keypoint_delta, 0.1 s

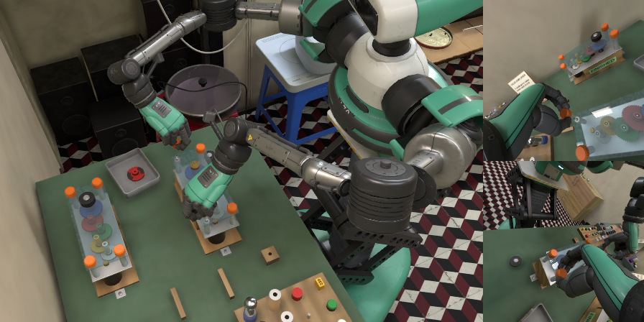R -171 916 818, -1 100 1, 88 1 -48, 14, tips 15 34 123, 23 63 125, 5 63 125, -10 43 56, -22 42 51. L -88 906 606, 1 100 -1, 81 -1 59, 15, tips 15 -33 124, 24 -62 125, 6 -64 125, -10 -43 56, -22 -42 51. Base. Camera 1085, 0 77 63, 100 0 0

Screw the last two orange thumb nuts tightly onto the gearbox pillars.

R502497489511501491488501508t502523491i498489496m500488495r500500500l501499500 L504503504485501492514501504t501481493i499506498m499512495r500500500l500500500
